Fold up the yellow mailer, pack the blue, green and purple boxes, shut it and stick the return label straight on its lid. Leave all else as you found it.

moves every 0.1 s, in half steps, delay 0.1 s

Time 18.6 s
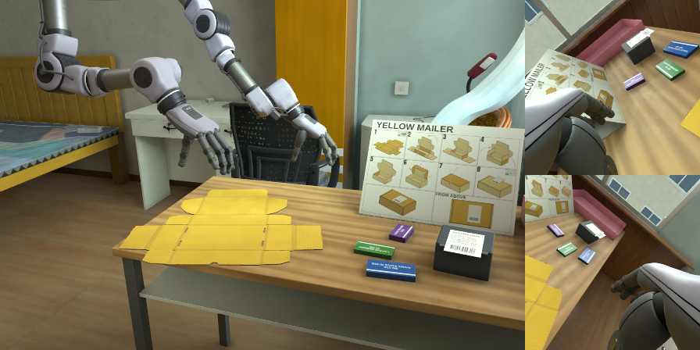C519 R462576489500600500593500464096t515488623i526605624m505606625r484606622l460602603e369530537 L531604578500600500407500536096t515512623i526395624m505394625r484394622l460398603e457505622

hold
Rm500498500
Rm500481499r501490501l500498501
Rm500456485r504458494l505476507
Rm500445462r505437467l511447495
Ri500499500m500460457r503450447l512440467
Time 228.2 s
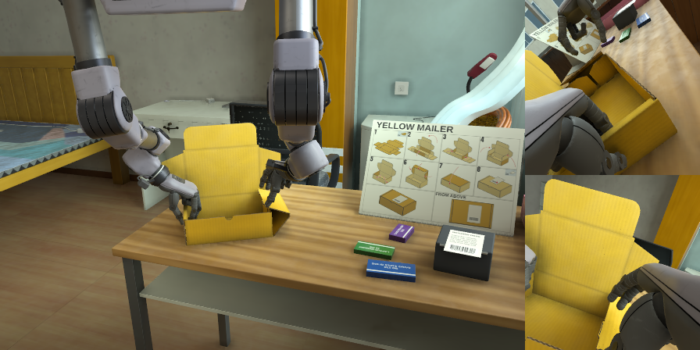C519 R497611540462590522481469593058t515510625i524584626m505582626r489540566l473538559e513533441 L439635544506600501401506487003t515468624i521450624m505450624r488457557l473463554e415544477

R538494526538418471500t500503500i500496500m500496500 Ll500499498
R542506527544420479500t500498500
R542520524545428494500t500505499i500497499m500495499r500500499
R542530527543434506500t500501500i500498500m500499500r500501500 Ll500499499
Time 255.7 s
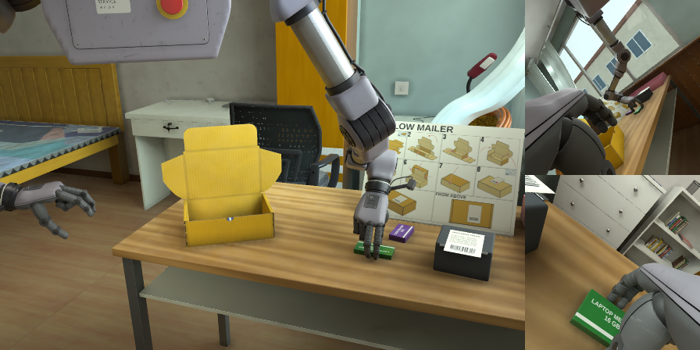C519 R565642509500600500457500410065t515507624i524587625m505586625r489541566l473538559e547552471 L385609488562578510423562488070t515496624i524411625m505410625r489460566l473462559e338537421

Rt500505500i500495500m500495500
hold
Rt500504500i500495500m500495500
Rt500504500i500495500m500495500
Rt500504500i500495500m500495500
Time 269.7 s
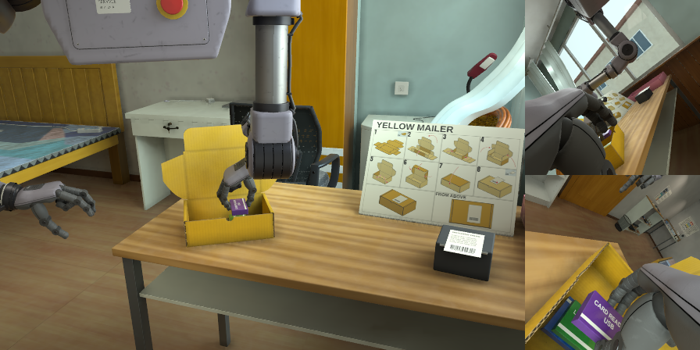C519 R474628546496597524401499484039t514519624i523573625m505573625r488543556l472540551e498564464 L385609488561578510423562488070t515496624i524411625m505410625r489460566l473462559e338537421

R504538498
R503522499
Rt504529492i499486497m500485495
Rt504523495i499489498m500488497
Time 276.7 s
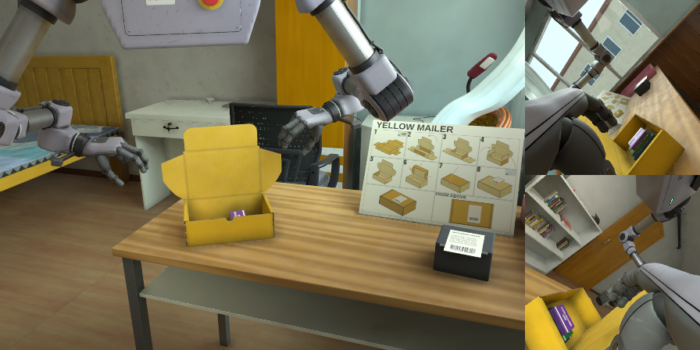C519 R517590565445584499429453447070t515505624i524590625m505589625r489540566l473538559e565544504 L405597537554583511416552514070t515496624i524411625m505410625r489460566l473462559e356543463

R485498526506492501500 L513478538510510503500
R468500548512486500500 L529458574519520507500
R440516544510488499500 L544454595524524507500
R424534512 L555470585519520507500
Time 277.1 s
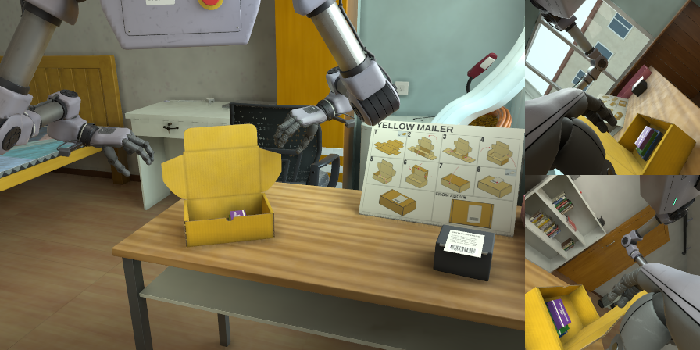C519 R510591572445584500433456440070t515505624i524590625m505589625r489540566l473538559e555550510 L410591549553584515417547529070t515496624i524411625m505410625r489460566l473462559e364550473

R426540487 L573504558511512504500
R443528488 L585534537505506503500
R469514494 L586540522
R490504497500504500500 L566530510500496500500
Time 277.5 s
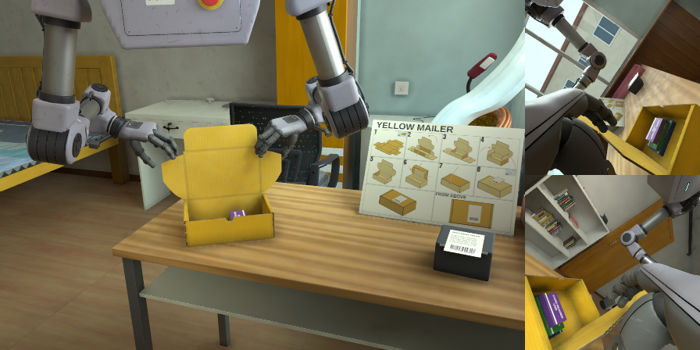C519 R498597570446584499433456440070t515505624i524590625m505589625r489540566l473538559e542556509 L426595559552584516418544536070t515496624i524411625m505410625r489460566l473462559e390560484

R498500496498522503500 L536514502500478496500
R498498492498542508500 L515504495500458493500
R500498484498556508500 L506500482500444493500
R499498478498560508500 L506498478501440491500
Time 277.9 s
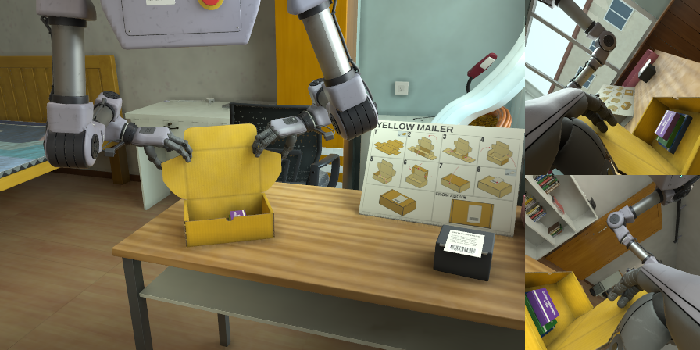C519 R498597569444582512422453459070t515504624i524590625m505589625r489540566l473538559e550553498 L431597559549582529413547515070t515496624i524411625m505410625r489460566l473462559e395559473

R501496475494560518500 L509496477501440482500
R501494475491560527500 L507492476500440472500
R499492474486560531500 L509492477497440468500
R493494475485556530500 L512494479496442467500t502499501
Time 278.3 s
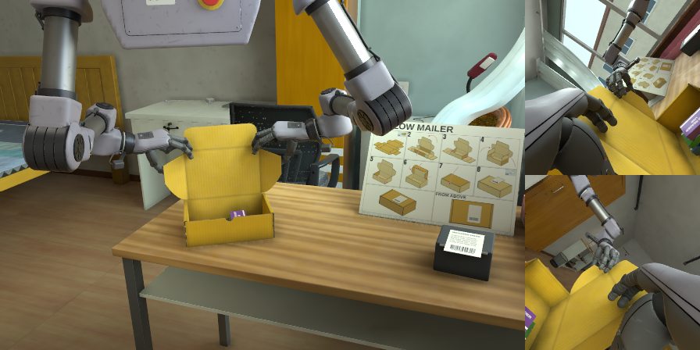C519 R497595565441575531421439496071t513504624i524590625m505589625r489540566l473538559e561545480 L433596555546575547423561479070t513496624i524411625m505410625r489460566l473462559e396553452

R490496478490556525500t503501500 L519494483500444472500t503499501
R484496479497558521500 L522496485503442479500
R481498480497554521500 L522498485501446478500t504499500
R483498486494542527500 L522498490502458473500
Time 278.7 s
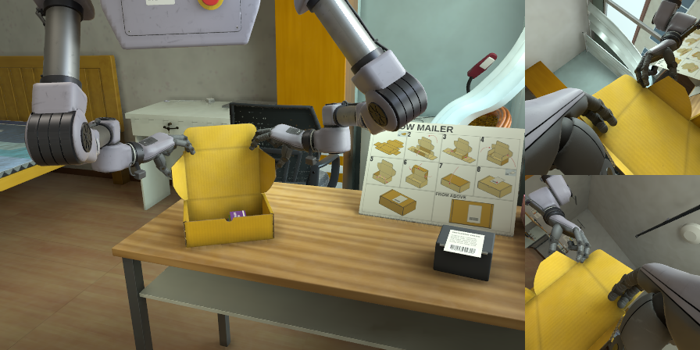C519 R495594561445568549436428527071t514504624i524590625m505589625r489540566l473538559e559541466 L437594552537568564448572454070t514496625i524411625m505411625r489460566l473462559e410545439

R488498489494522538500t503501501 L514496492508478463500t504499500
R499498490498506547500 L505496491514494455500
R510498499493508556500 L487498495510494446500
R520500509477516563500t503502500 L474500501500484433500
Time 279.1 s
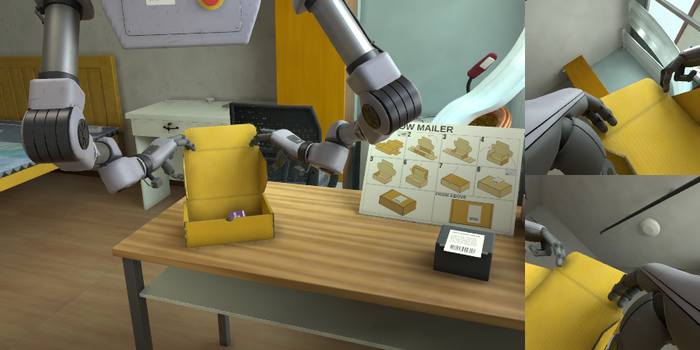C519 R494593560432551553465414537072t515503625i524590625m505589625r489540566l473538559e556543465 L438593551547551572478586454071t516497624i524411625m505411625r489460566l473462559e403546439

R525506517457518563500 L469506510479480425500t502497500
R523512525436512558500 L469512517457488422500
R512514528430496545500t502502500 L481514521447506435500t501497500
R501514526437478526500 L492514521449522457500
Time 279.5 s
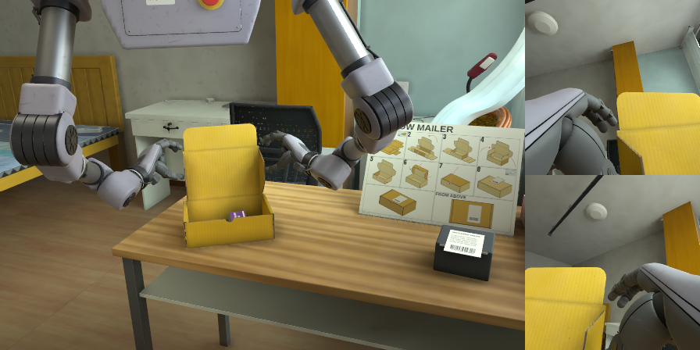C519 R497595563418540541500429570070t516504625i524590625m505589625r489540566l473538559e554545468 L433595553565540564522571433069t516495624i524411625m505411625r489460566l473462559e398548442

R495512525446464513500t501502500 L500512523453534473500
R488512521451458504500t501501500 L506510526456542479500
R476514518450446499500 L516512525452554484500
R465514512452438495500 L527514525452560491500t501500501
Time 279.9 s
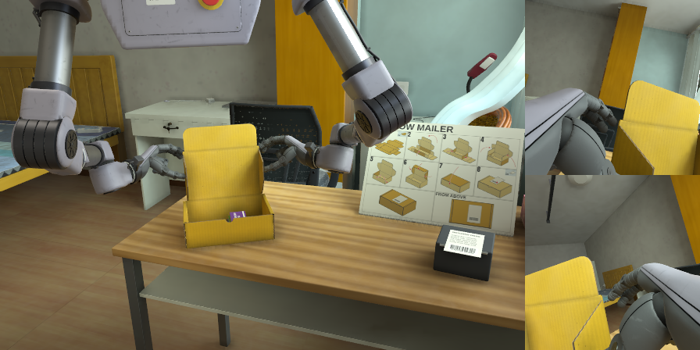C519 R494598566410543498478459588069t516505624i524590625m505589625r489540566l473538559e554548478 L436598556587543526507542409069t516495624i524411625m505410625r489460566l473462559e396552451

R458512508461436491500t501500500 L536514521460564498500
R460510498480444491500 L538510510478556501500
R479508481506466497500 L526508487504532505500
R498508464529488503500t500501500 L516508465528512507500t500499500
